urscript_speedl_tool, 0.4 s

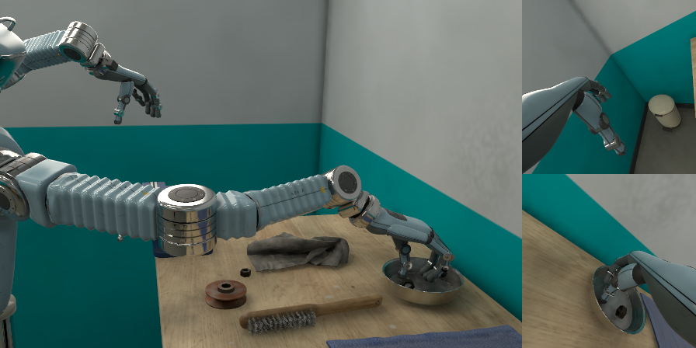R 313 468 982, 5 100 0, 100 -5 7, 28, tips 16 67 126, 24 111 127, 7 112 128, -11 112 122, -28 115 106. L -309 248 1395, 0 100 0, -54 0 -84, 108, tips 16 -23 126, 25 -155 127, 6 -155 127, -11 -156 122, -28 -156 103. Camera 500, 1 27 96, 100 -3 0

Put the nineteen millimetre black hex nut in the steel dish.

speedl(in_tool([0.001, -0.002, -0.056, 0.00, 0.00, 0.00]), a=5) # right
rq_move(188) # right
set_thumb([0.000, 0.000, 0.000]) # right
set_index([0.000, 0.000, 0.000]) # right
set_middle([0.000, 0.000, 0.000]) # right
set_ring([0.000, 0.000, 0.000]) # right
set_little([0.000, 0.000, 0.000]) # right
speedl(in_tool([0.000, 0.000, 0.000, 0.00, 0.00, 0.00]), a=5) # left
rq_move(0) # left
set_thumb([0.000, 0.000, 0.000]) # left
set_index([0.000, 0.000, 0.000]) # left
set_middle([0.000, 0.000, 0.000]) # left
set_ring([0.000, 0.000, 0.000]) # left
set_little([0.000, 0.000, 0.000]) # left
